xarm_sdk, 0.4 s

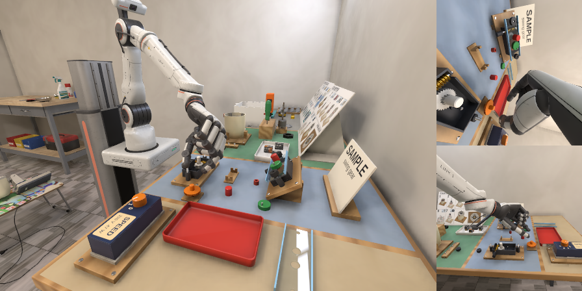R 541 -337 95, -12 -75 -65, 99 -16 0, 25, tips 21 34 177, 23 99 178, 8 62 105, -14 57 94, -30 56 84. Base. Camera 775 -805 340, -31 89 -34, 95 32 -3
arm.set_servo_cartesian([540.8, -337.5, 95.2, -179.8, 49.2, 80.8])
arm.set_gripper_position(157)
arm.move_thumb(21.2, 33.9, 176.8)
arm.move_index(22.8, 98.8, 178.0)
arm.move_middle(7.6, 62.1, 105.0)
arm.move_ring(-13.9, 57.4, 93.7)
arm.move_little(-30.1, 55.5, 84.2)
base.move(0.0, 0.0, 0.0)

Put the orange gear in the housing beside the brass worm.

arm.set_servo_cartesian([538.8, -349.0, 74.6, -179.8, 49.2, 80.8])
arm.set_gripper_position(155)
arm.move_thumb(21.1, 34.6, 176.8)
arm.move_index(22.6, 98.4, 177.9)
arm.move_middle(7.4, 62.1, 105.0)
arm.move_ring(-13.9, 57.5, 93.1)
arm.move_little(-29.8, 55.4, 84.2)
base.move(-0.2, -0.2, 0.0)
